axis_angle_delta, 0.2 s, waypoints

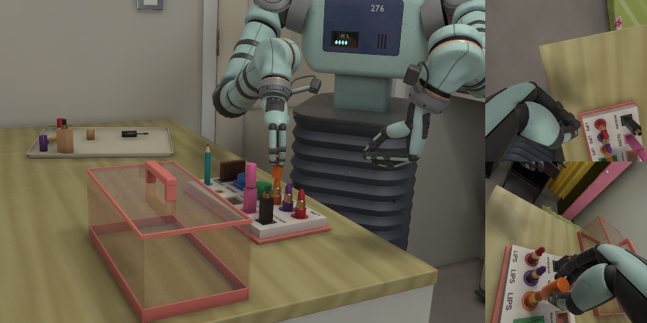R 553 -60 911, -1 3 -100, 97 22 0, 14, tips 14 25 104, 20 52 106, 5 52 104. L 621 116 957, -10 -88 -47, -4 -47 88, 0, tips 10 -34 103, 18 -38 104, 3 -42 105. Base. Camera 1553 234 1195, -91 -33 -27, -35 94 4

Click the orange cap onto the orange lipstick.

right position: 0.0 0.0 -1.5; gripper: 0.0; thumb: 0.2 0.6 -0.1; index: -0.1 -0.5 -0.1; middle: 0.0 -0.2 -0.1
left position: 0.0 0.0 0.0; rotation: -0.04 1.00 0.03 0.1; thumb: 0.1 -0.2 -0.1; index: 0.1 -0.2 0.0; middle: 0.0 0.1 -0.1
base: 0.0 0.0 0.0
